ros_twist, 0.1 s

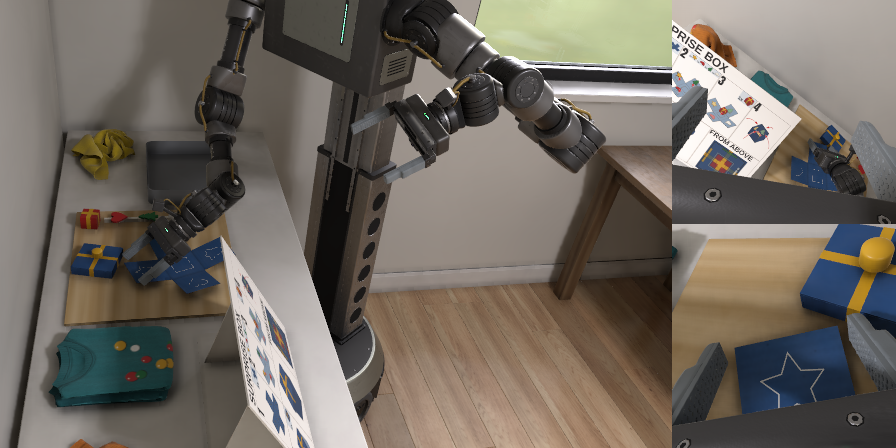R 605 -57 42, 79 -21 -58, -26 -97 0, 92. L 436 413 504, 81 -40 -42, -29 -91 31, 110. Base. Camera 1304 975 1040, -68 -48 -56, -65 75 14

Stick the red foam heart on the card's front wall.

right_twist: {linear: {x: -0.003, y: -0.007, z: 0.089}, angular: {x: 0.00, y: 0.00, z: 0.00}}
right_gripper: {position: 0.092}
left_twist: {linear: {x: 0.000, y: 0.000, z: 0.000}, angular: {x: 0.00, y: 0.00, z: 0.00}}
left_gripper: {position: 0.110}
cmd_vel: {linear: {x: 0.000, y: 0.000}, angular: {z: 0.00}}
